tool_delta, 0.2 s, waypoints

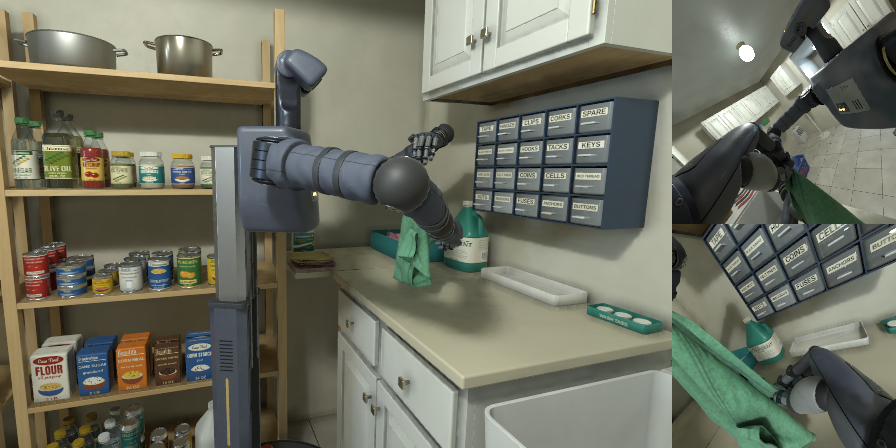R 295 180 1122, -25 41 88, 96 -4 29, 0, tips 15 39 126, 23 51 126, 4 50 126, -12 47 122, -28 49 109. L 247 -31 1191, -31 82 -48, 46 57 68, 0, tips 12 -42 124, 21 -50 126, 4 -51 126, -13 -47 122, -28 -49 109. Base. Camera 1286, 0 13 99, 100 -1 0

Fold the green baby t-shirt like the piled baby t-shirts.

R501506492497496498500t502519493i498489496m501494497r500500500l500500500 L496504497501494493500t504486495i499510496m500504498r500499500l500499500 B500500500
